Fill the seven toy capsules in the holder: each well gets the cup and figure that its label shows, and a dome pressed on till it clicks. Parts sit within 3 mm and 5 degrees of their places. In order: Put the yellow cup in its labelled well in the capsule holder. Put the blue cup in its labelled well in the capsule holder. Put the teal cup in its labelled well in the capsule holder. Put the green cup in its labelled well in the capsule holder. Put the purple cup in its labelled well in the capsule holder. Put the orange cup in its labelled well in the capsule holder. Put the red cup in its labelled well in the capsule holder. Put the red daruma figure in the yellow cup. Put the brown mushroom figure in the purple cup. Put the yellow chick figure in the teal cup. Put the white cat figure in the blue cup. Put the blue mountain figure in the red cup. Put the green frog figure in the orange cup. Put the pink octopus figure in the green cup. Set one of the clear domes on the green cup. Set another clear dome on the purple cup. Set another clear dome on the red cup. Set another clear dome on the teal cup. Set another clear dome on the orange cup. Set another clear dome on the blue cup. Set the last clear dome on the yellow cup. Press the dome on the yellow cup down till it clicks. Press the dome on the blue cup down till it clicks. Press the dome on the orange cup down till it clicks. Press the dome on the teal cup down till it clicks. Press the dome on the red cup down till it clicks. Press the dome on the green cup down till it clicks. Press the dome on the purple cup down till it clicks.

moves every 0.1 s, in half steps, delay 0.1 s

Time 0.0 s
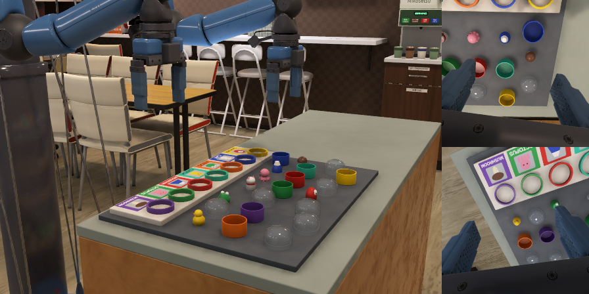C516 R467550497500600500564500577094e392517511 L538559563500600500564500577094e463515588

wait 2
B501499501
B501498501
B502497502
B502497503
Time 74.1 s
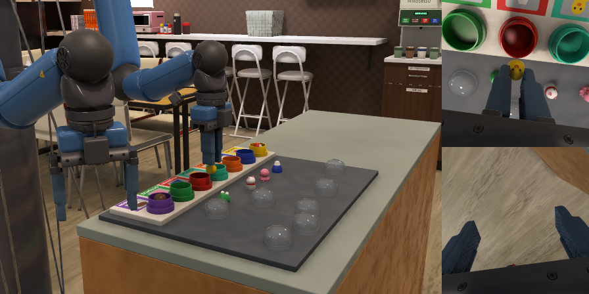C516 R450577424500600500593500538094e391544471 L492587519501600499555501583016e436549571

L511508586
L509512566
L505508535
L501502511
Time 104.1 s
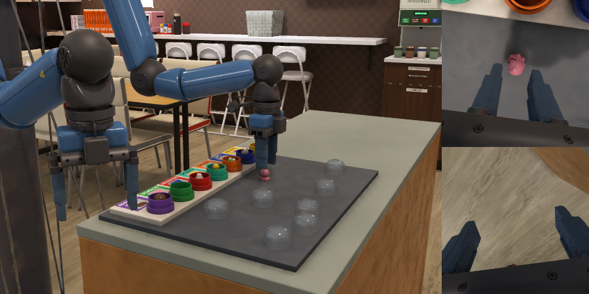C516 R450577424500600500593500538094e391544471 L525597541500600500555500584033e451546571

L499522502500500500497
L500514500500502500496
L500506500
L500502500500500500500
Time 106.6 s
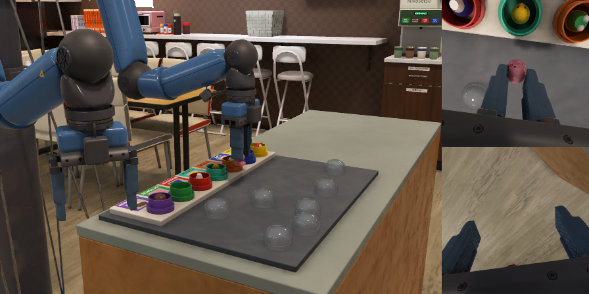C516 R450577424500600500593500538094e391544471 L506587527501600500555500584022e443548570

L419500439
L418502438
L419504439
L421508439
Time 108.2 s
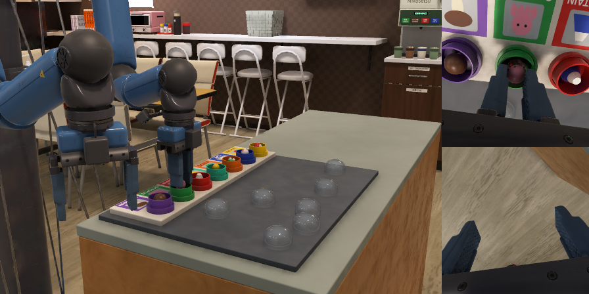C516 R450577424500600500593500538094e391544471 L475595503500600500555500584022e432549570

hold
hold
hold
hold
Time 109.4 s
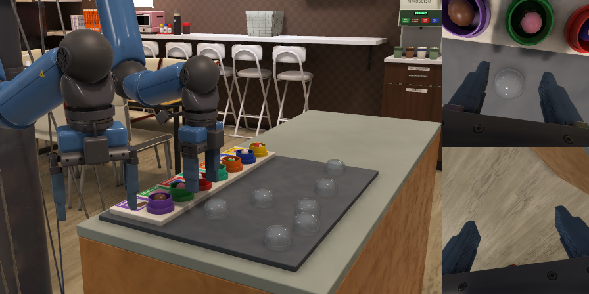C516 R450577424500600500593500538094e391544471 L489593493500600500555500584063e441546559

L534518474
L515512486498502499500
L503504497
L499500502500500500500
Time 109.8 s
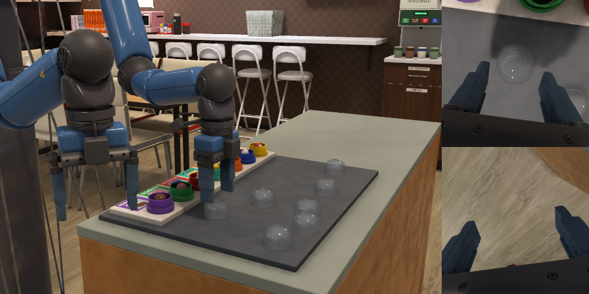C516 R450577424500600500593500538094e391544471 L495596488500600500556500583063e447542552

hold
L500502500
L498518499
L497534501
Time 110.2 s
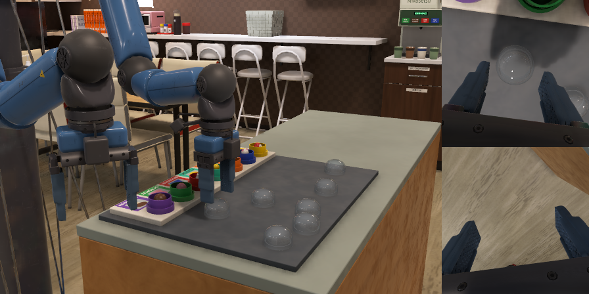C516 R450577424500600500593500538094e391544471 L495597488500600500555500583063e447542552

L499540502
L500538500500498500497
L500524500
L500508500
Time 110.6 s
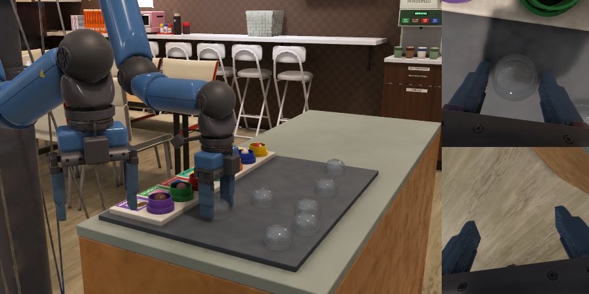C516 R450577424500600500593500538094e391544471 L495605488500600500555500584063e447542552

hold
L500500500500500500497
hold
L500498500500500500497
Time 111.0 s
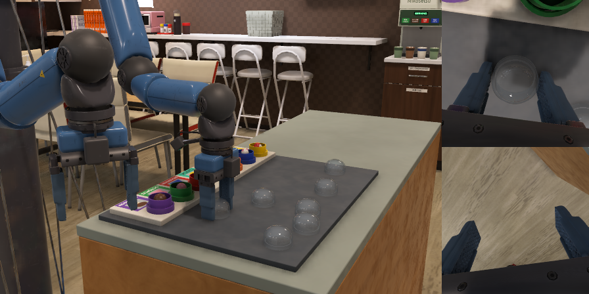C516 R450577424500600500593500538094e391544471 L495606488500600500555500584057e447542552

hold
L500500500500500500497
hold
hold
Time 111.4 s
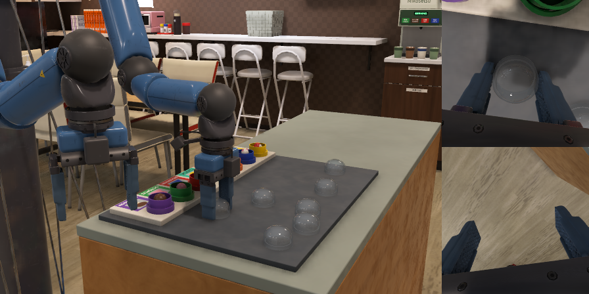C516 R450577424500600500593500538094e391544471 L495605488500600500555500584052e447542552

L497476503500500500497
L492450506
L475434517
L457434534498502499500
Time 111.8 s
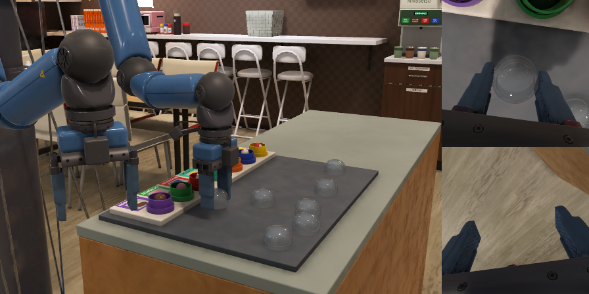C516 R450577424500600500593500538094e391544471 L494598489500600500555500584051e446543553

L439456549
L428482558
L433502553
L448512541
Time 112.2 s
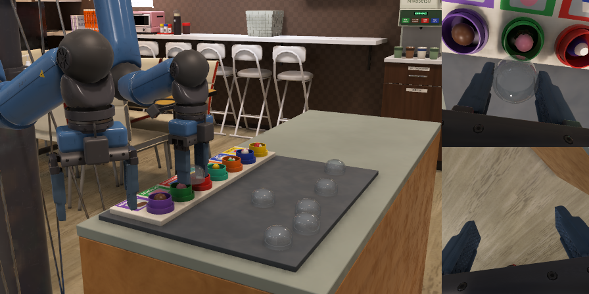C516 R450577424500600500593500538094e391544471 L480590500501600499555501583051e437547564

L471510522
hold
hold
hold
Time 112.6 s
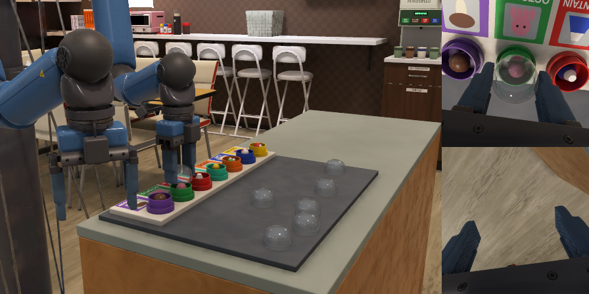C516 R450577424500600500593500538094e391544471 L475592504500600499555501583052e432549570

L500508500
L500514500
L499518502
L500520500
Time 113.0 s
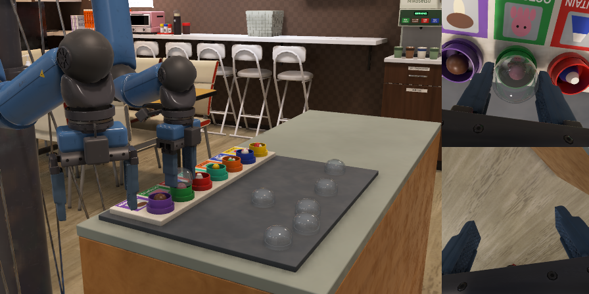C516 R450577424500600500593500538094e391544471 L475594504500600499555500583052e432549570

L500514500
hold
hold
L500502500500500500511
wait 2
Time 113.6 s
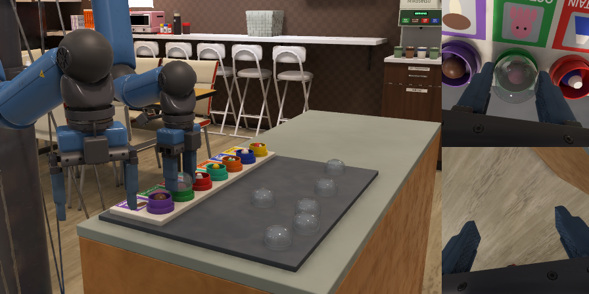C516 R450577424500600500593500538094e391544471 L475596504500600499555500583052e432549571

hold
hold
hold
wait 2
L500472500
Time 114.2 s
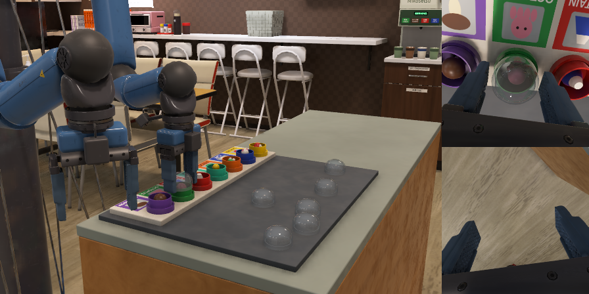C516 R450577424500600500593500538094e391544471 L475596504500600499555500583063e432549571

L503444497
L515430482497502497500
L529432464496502494500
L550456439493502489500
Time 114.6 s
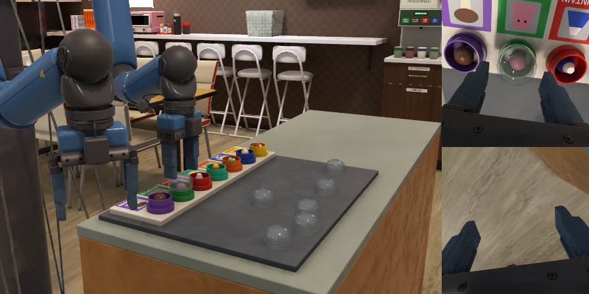C516 R450577424500600500593500538094e391544471 L476586502501600498556501583063e434549568

L568482419491504484500
L573492411491504484500
L573496409489504483500
L575498409487504483500
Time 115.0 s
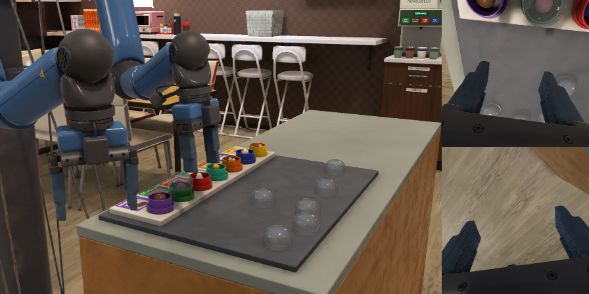C516 R450577424500600500593500538094e391544471 L490580486511599492558500582063e442545555

L575500411487504483500
L573506411489504483500
L573514411489504483500
L569528414486504485500
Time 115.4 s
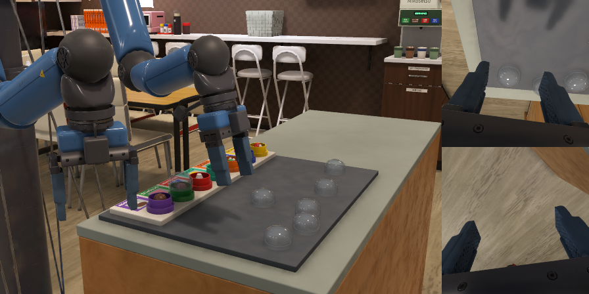C516 R450577424500600500593500538094e391544471 L506581466522596484560500580063e450537542

L562544424488504485500
L543556447491504489500
L522558472494502494500
L508540490
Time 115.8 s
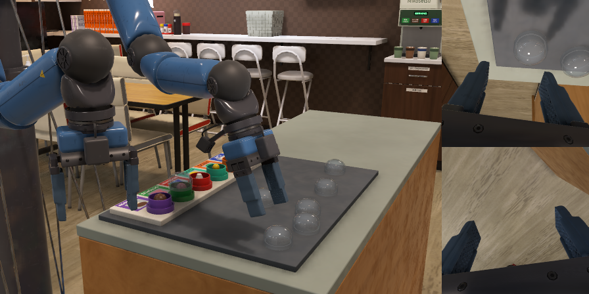C516 R450577424500600500593500538094e391544471 L519589450531592476563500578063e458528531

hold
hold
hold
L511486512500498500500
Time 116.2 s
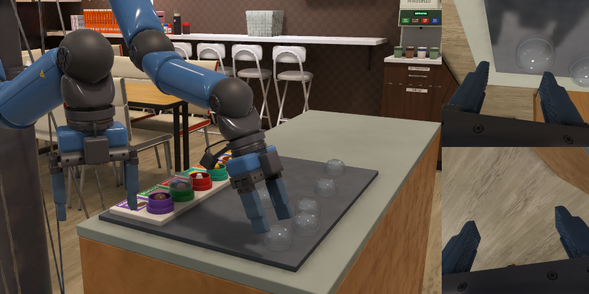C516 R450577424500600500593500538094e391544471 L520594449532591475563500578063e459526530

L522480522501494503500
L519508524502488505500
L513544517502486505500
L506558508501490503500
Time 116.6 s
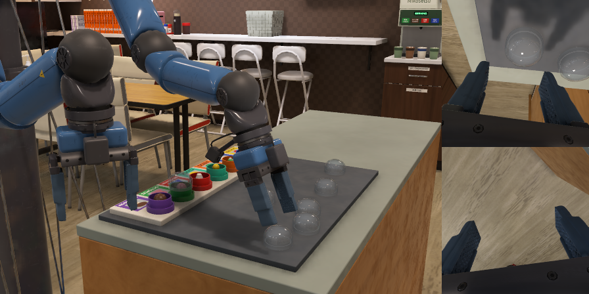C516 R450577424500600500593500538094e391544471 L523593452531592477559501581063e460526531

L501552503500496500497
L498530499
L498510499
L500500500500500500497
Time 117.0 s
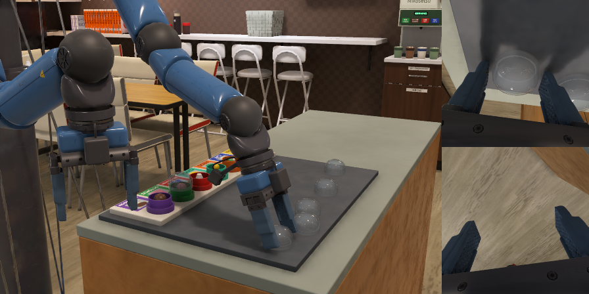C516 R450577424500600500593500538094e391544471 L524604453531593479555501584060e463522527

hold
L500498500500500500497
hold
L500500500500500500497
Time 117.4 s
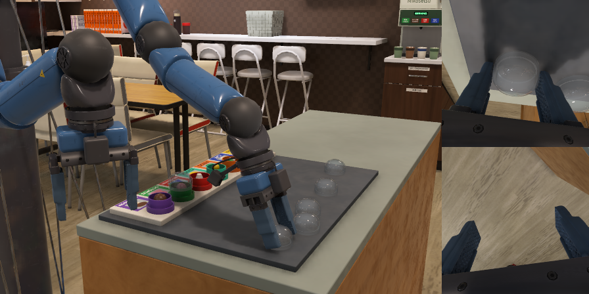C516 R450577424500600500593500538094e391544471 L524604453531593479555501584054e463521527

hold
L499500502500500500497
hold
hold
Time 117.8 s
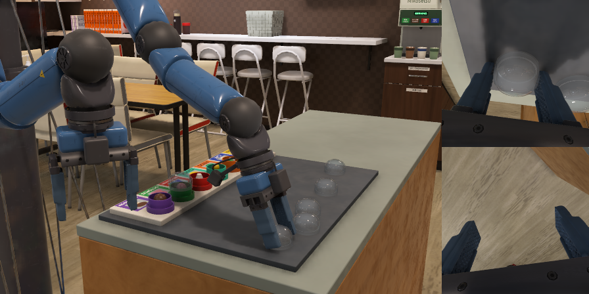C516 R450577424500600500593500538094e391544471 L524604453531593479555501584052e463521527

L492474504
L484450509
L463446521
L442448533
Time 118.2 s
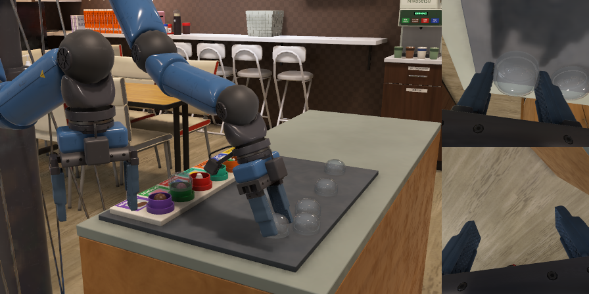C516 R450577424500600500593500538094e391544471 L522597455531593479555501584052e460526531

L426458543
L416472549
L408486553
L405494554
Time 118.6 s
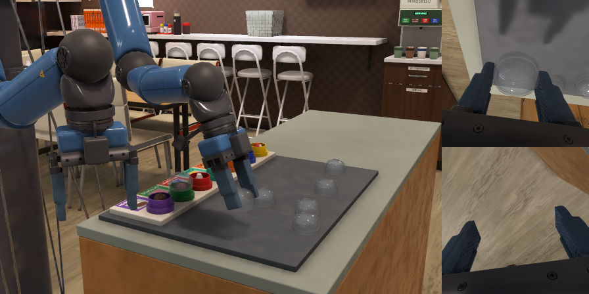C516 R450577424500600500593500538094e391544471 L505589464531593479555501583052e448539544

L407498555502500501500
L407500555
L408504553
L407506555
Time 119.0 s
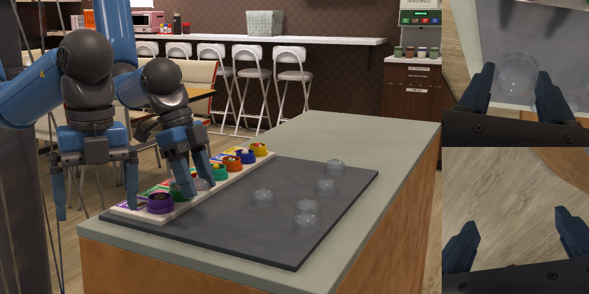C516 R450577424500600500593500538094e391544471 L484589476531593479555500583052e435547559

L418508548
L432510538
L457510526
L484504509
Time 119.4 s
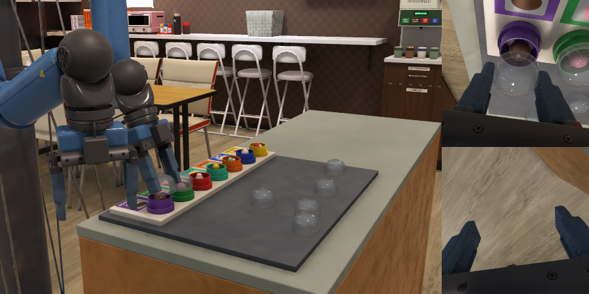C516 R450577424500600500593500538094e391544471 L468590486531593479555500583052e428550573

L498500499500502500500
hold
hold
L500506500
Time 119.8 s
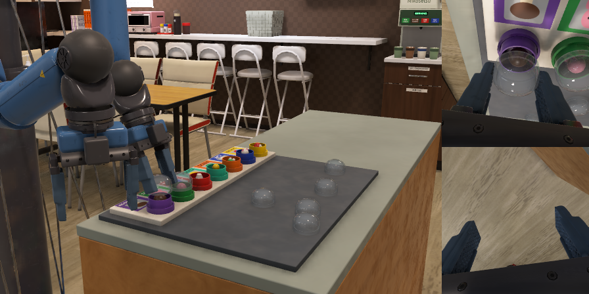C516 R450577424500600500593500538094e391544471 L467591486531593479556500583052e427550575

L500512500
L500518500
L500522500
L500516500
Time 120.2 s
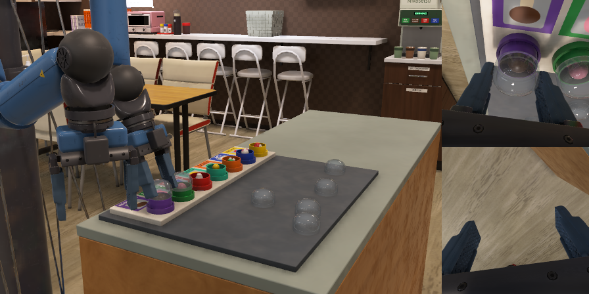C516 R450577424500600500593500538094e391544471 L467594486531593479556500583053e427550575

hold
hold
L500504500502500501510
hold
hold
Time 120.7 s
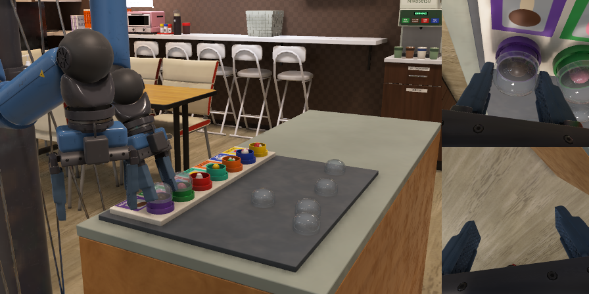C516 R450577424500600500593500538094e391544471 L467595486531593479556500583053e427550575

L500500500
hold
hold
hold
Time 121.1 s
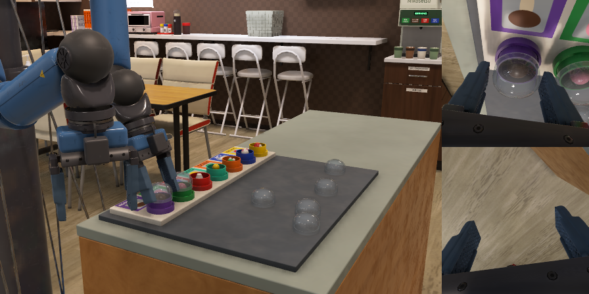C516 R450577424500600500593500538094e391544471 L467595486531593479556500583063e427550575

hold
L500472500
L507446498
L535444491500506500500
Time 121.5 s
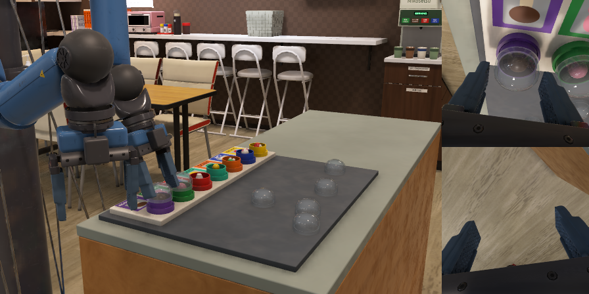C516 R450577424500600500593500538094e391544471 L467591486531593479556500583063e427550574

L565456482500510500500
L588476477500514500500
L602494473500518500500
L606502473502518501500
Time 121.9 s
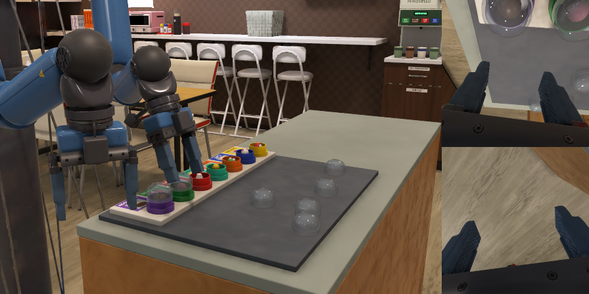C516 R450577424500600500593500538094e391544471 L483584482529593477563500578063e431549567

L605504472502518501500
L602504473500518500500
L602506473500518500500
L604510474500518500500
